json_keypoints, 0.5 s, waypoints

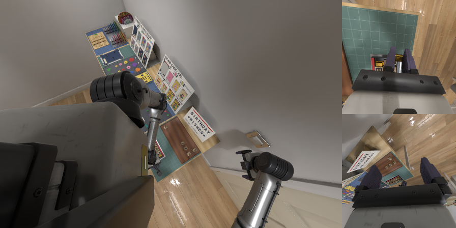R 517 8 1169, 0 0 -100, 0 -100 0, 94. L 55 31 895, 14 -39 -91, -93 -36 0, 19. Base. Head 85 68. Camera 165 57 1776, 3 37 -93, 100 -9 0
{"right": {"points": [517.4, 8.4, 1288.7, 517.4, 65.4, 1168.8, 517.4, -48.6, 1168.7]}, "left": {"points": [38.1, 78.5, 1004.2, 37.2, 24.5, 895.3, 73.7, 38.4, 895.1]}, "base": [0.0, 0.0, 0.000], "head": [1.484, 1.186]}

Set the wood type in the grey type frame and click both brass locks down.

{"right": {"points": [517.6, 8.2, 1288.5, 517.6, 65.1, 1168.5, 517.6, -48.9, 1168.5]}, "left": {"points": [33.8, 106.4, 995.7, 40.9, 53.6, 886.9, 70.6, 68.0, 886.8]}, "base": [0.1, 0.0, 0.000]}
